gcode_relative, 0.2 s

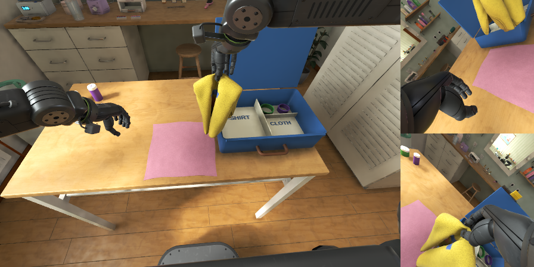R 507 -81 290, -8 0 -100, 99 8 -8, 0, tips 15 39 102, 18 51 106, 3 46 105, -10 41 102, -23 43 92. L 478 212 143, 0 0 -100, -87 49 0, 23, tips 12 -22 104, 17 -57 105, 3 -57 105, -10 -57 102, -24 -59 92. Base. Camera 129 -5 541, 62 -5 -79, -8 -100 0

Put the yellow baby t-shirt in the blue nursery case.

T1 G91 G1 X-16.5 Y-14.7 Z-1.1 A0.1 B-0.3 C0.6 S0.0
T2 G91 G1 X0.0 Y0.0 Z0.0 A0.0 B0.0 C0.0 S22.8
